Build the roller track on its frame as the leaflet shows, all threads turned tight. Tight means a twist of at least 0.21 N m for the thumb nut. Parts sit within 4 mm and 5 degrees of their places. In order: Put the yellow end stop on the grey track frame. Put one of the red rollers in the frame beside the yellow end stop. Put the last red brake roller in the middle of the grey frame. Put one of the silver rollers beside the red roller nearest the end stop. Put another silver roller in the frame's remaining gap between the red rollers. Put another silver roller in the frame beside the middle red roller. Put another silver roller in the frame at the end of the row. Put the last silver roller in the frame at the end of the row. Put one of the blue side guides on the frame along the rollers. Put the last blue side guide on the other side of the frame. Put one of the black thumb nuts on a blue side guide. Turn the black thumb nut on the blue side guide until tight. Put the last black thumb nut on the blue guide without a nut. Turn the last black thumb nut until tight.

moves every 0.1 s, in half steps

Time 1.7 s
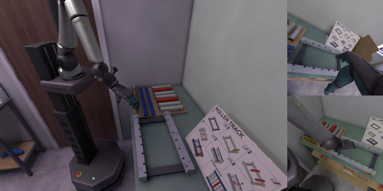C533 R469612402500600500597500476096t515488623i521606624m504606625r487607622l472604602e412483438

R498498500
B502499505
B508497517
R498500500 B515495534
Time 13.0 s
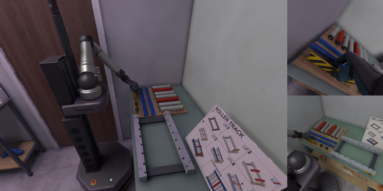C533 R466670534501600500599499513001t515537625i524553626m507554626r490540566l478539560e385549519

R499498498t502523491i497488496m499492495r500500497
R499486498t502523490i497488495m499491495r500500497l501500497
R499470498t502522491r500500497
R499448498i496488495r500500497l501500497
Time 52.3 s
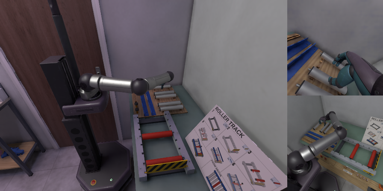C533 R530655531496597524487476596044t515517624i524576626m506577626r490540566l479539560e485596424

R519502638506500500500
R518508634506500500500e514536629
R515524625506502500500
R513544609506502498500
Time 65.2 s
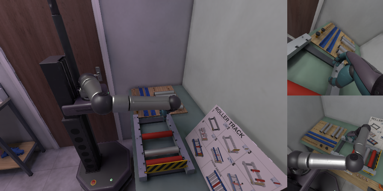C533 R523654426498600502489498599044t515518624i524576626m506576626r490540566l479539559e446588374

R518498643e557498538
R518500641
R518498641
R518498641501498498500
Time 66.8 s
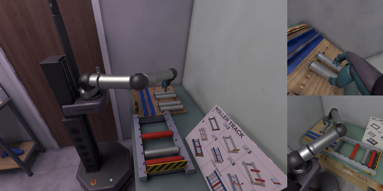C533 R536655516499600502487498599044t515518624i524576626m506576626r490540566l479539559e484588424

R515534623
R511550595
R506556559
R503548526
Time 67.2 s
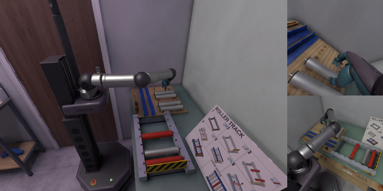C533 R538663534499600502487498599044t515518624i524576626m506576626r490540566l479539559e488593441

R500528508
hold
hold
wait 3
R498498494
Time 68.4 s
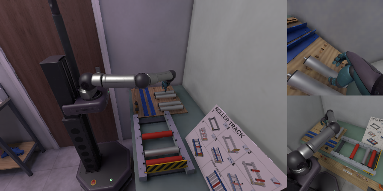C533 R538666534500600502487498599044t515518624i524576626m506576626r490540566l479539559e488595442

R495522497502500499500
R495538497
R495544497t500506500i500494500m500494500e501538502
R497542497
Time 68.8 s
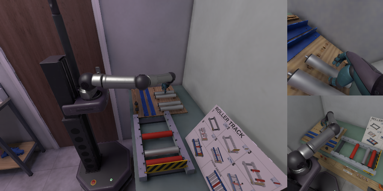C533 R538671534500600503487497599041t515519625i524574626m506575626r490540566l479539559e488598442

R498534499t500505500i500494500m500494500
Rt500501500i500494500m500494500
Rt501509498i499494498m500495498
Rt503527492i498488496m500489495r500500498l500501498
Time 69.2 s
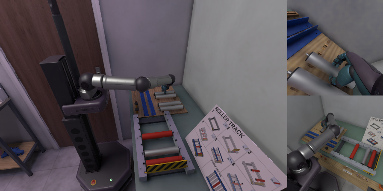C533 R538675534500600503487497599034t515520625i524569626m506569626r490540566l479539559e488602442

Rt505543483i497481494m499483492r500500497l500500497
R497488497t505545480i498479493m499481492r500500497l501500497
R497472497i498478493m499480492r500500497l501500498
R498448499r500500497l501501498
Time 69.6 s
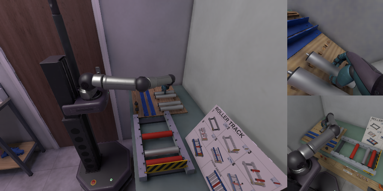C533 R538674534500600503487497599031t515523624i524569625m507570625r490540562l479539556e488601442

R499430498m499479491r500500497l500500498
R499430498i497477492r500500497l500500498
R499442498
R498462499t506543481r500501498l500501498
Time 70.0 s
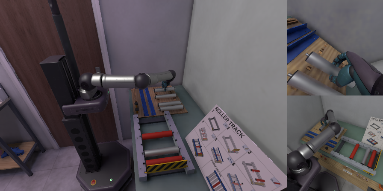C533 R538664534500600503487497599031t514523624i525569625m507570625r490540559l479540554e488595441

hold
R498490499501500502500
Rr499501499l500501499
hold
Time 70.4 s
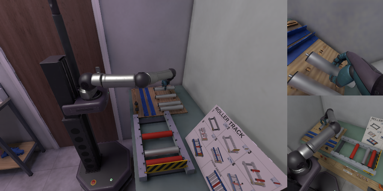C533 R538662534499600503487497599031t515523624i525569625m507570625r490541557l479541552e488593441

R498496499
R497486497r500501499l500501499
R497470490
R493454469
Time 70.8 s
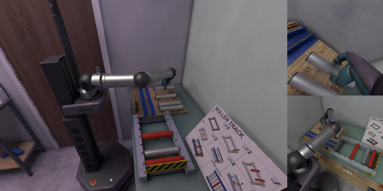C533 R538659533499600503487497599031t515523624i525569625m507570625r490542556l478542551e488592440

R487448433502500499500e489472432
R483454399504500499500e479476398
R479470375e470486380
R475484364504500501500
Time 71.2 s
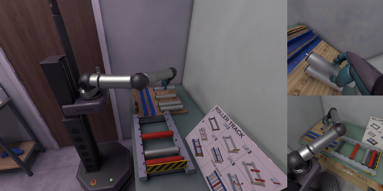C533 R535653517500600505487495599031t515523624i525569625m507570625r490542556l478542551e485588426

R474492360
R474496358
R474498358502500501500
R474498358504500501500e441508396
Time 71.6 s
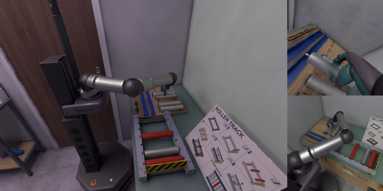C533 R531653494499600506487494599031t515523624i525569625m507570625r490542556l478542551e477587407

R474498358e433512398
R474498358504500501500t507543480r500501499
R474498358
R474498360502500501500
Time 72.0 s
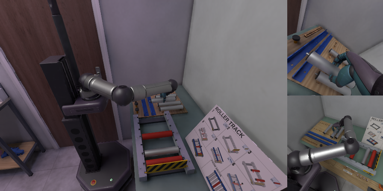C533 R527653471499600509487491599031t516523624i525569625m507570625r490543556l478542551e466588390

R474498360502500501500
R474498360502502501500e432516436
R474498360502502501500e431514443
R474498358502500501500e436514450
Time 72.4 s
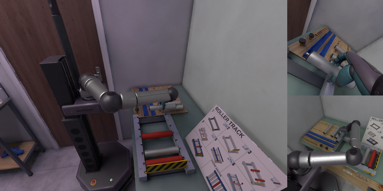C533 R524653450499599510488490599031t516523624i525569625m507570625r490543555l478542551e454590379

R472500360502500501500
R472498360504500501500
R474500360
R474498360502500501500e451512473
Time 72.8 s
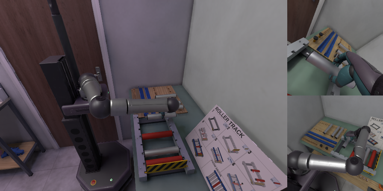C533 R519653424498599513488487598031t516523624i525569625m507570625r490543555l478542551e443591372

R474498360502500501500
R474498360502500501500
R472500360502500501500
R474506366502500501500
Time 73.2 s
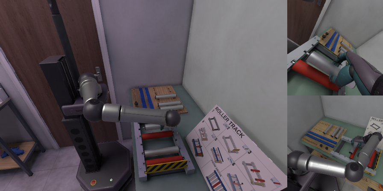C533 R515653401498599515488485598031t516523624i525569625m507570625r490543555l478542551e437593369

R474520372
R479534398e499530498
R486544435500500500500
R494540471
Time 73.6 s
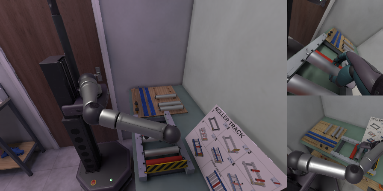C533 R512659385498599516488484598031t516523624i525569625m507570625r490543555l478542551e436597368

R497526490
hold
hold
hold
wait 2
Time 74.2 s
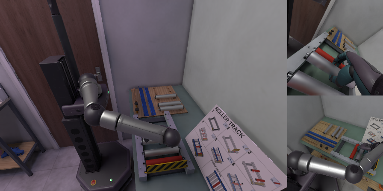C533 R512662384497599516488484598031t516523624i525569625m507570625r490543555l478542551e437599368

hold
R497496505
R498496507
hold
hold
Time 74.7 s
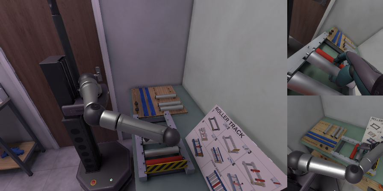C533 R512662384497599516488484598031t516523624i525569625m507570625r490543555l478542551e436599368

hold
R498508501500498500500
R498520501499496498500
R498530501
R498530501
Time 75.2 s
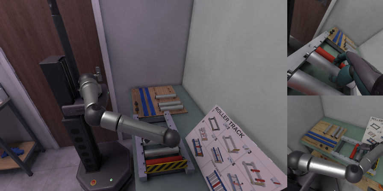C533 R512664384498599516487484598031t516523624i525569625m507570625r490543555l478542551e437600369

R498528501
R499524502
R499516502
hold
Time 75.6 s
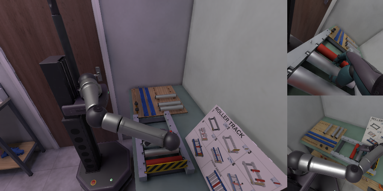C533 R512669384498599516486484598031t516523624i525569625m507570625r490543555l478542551e438603369

hold
R496498501
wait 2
R498500501t502524493i498488497m499489496
Rt499500500i500499500m500499500
Rt500498500i500502500m500502500
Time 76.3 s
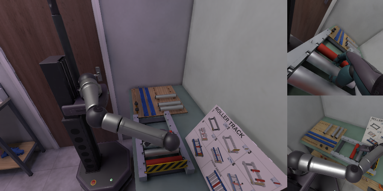C533 R512670384498599516486484598033t516522624i524570625m507570625r490543555l478542551e438603369

Rt500497500i500504500m500504500
Rt500497500
hold
R498498501t500497500i500499500m500499500
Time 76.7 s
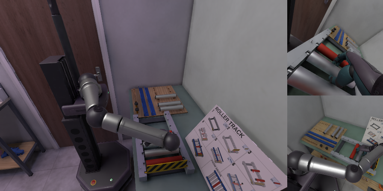C533 R512670384498599515486484598038t516521624i524574626m507574625r490543555l478542551e438603369

hold
R498488501t500496499
R498472501
R498446509t500495500
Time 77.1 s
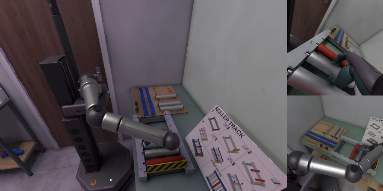C533 R512669384498599515486485598038t516520624i524573625m507573625r490543555l478542551e438602369

R503420524t500504501i499498500m499498500r500497510l501497509
R507418552t500504501m499499500e494464495
R517434587t500502500i499501500m500501500
R521460615498500501500t499498500i500504500m500504500
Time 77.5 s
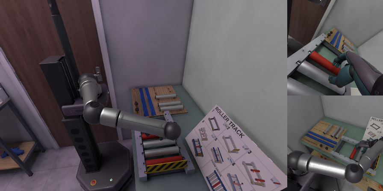C533 R513658389498599515487485598036t516521624i524571625m506572625r490540564l479539559e437596368

R525480630t499497500i500505500m500504500r500500501
R525492636498500499500m500503500
R525496636498500499500e534494517
R525498636498500499500e542500521
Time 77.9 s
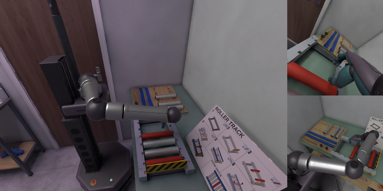C533 R518654412498599513486486598043t515518624i524576626m506576625r490540566l479539560e441593370

R525498636498500499500
R525498636498500499500
R525498638498500499500
R525498638498500499500e558492542
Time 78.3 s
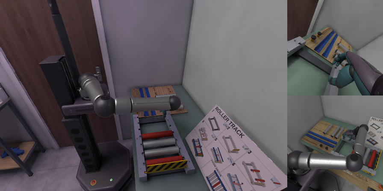C533 R523654435498599512486488598044t515518624i524576626m506576625r490540566l479539560e449592375

R525498638498500499500e561496547
R525498636498500499500e565496554
R525498636498500499500e567494560
R525500636498502499500e566496564
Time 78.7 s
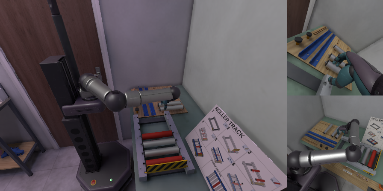C533 R528654457498599510486490599044t515518624i524576626m506576625r490540566l479539560e460591384

R525500636498502499500e566494570
R525500636e566496577
R524498635498500499500e566498585
R524498635498500499500e563502590
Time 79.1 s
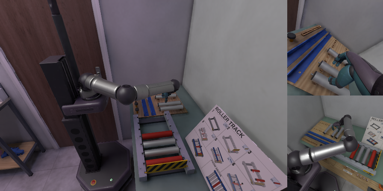C533 R532655480498600508487492599044t515518624i524576626m506576625r490540566l479539560e471590396

R525498636498500499500
R525500636498500499500
R525504636498500499500
R524518628498500499500
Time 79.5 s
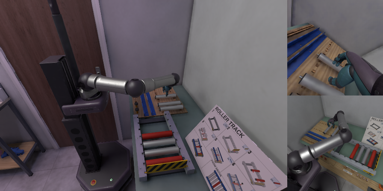C533 R537655502498600507486493599044t515518624i524576626m506576625r490540566l479539560e481590413

R521536617498500499500
R515552589498502499500e526538584
R509556554
R503546524
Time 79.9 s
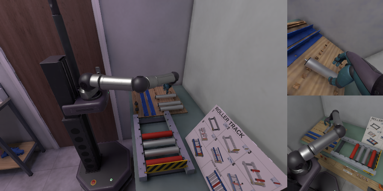C533 R540662518499600505487495599044t515518624i524576626m506576625r490540566l479539560e486594428

R500526506
R498510501
hold
hold
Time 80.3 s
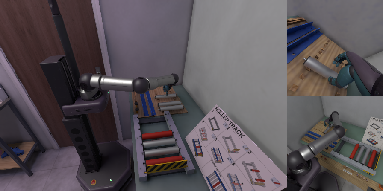C533 R540666519499600505487495599044t515518624i524576626m506576625r490540566l479539560e486597429

hold
hold
hold
R499498496
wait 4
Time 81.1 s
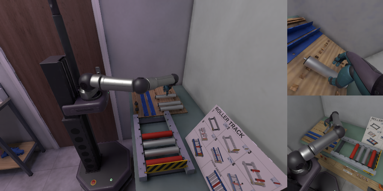C533 R540666519499600505487495599044t515518624i524576626m506576625r490540566l479539560e486597429

R498510499500498500500
R496524499
R496538499
R496544499t500506500i500495500m500495500
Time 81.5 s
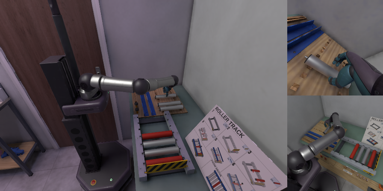C533 R540669519499600505486495599044t515518624i524576626m506576625r490540566l479539560e486598430

R496542499
R496534499t500505500i500495500m500495500
R498520499t500501500i500494500m500495500
Ri500499500m500499500
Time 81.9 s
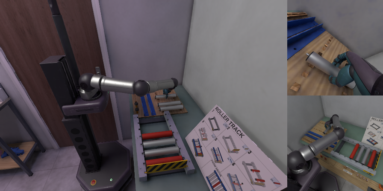C533 R540675519499600505486495599035t515521625i524570626m506571626r490540566l479539560e486602430

Rt501518496i499492498m500493497r500500499l500500499
R498500499t504535488i498485495m499486494r500500497l500500497
R499486498t505544480i498479492m499480491
R499470498t505543481i498479493r500500497l501500497
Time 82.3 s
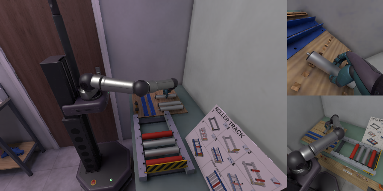C533 R540675519499600505486495599031t515524624i524570625m506570625r490540563l479539557e486602430

R499446498i498477493m499479491r500500497
R498430499r500500497l501501498
R498430501r500500497l500501498e498470492
R498442501e499478496
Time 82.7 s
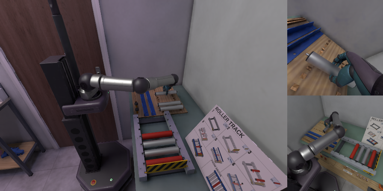C533 R540665519499600505486495599031t515524624i525570625m506570625r490540559l479540554e486596429

R498462499r500501497l500500498e499486498
hold
Rt506543480l500501498
R499494498
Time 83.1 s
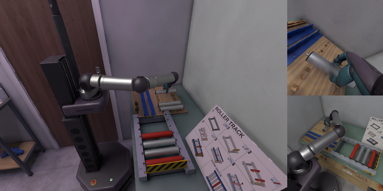C533 R540662519499600505486495599031t515524624i525570625m506570625r490541557l479541552e486594429

Rr499501499
hold
R497488497
R496472493i496477492r500502499l500501499
R490456474
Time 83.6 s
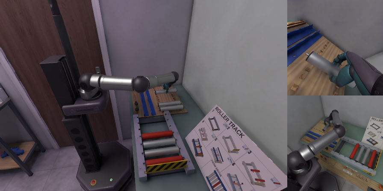C533 R540660519499600505486495599031t515524624i524570625m506570625r490542556l478542551e486594428

R481448443
R472454410
R465468387
R460482376e453484393
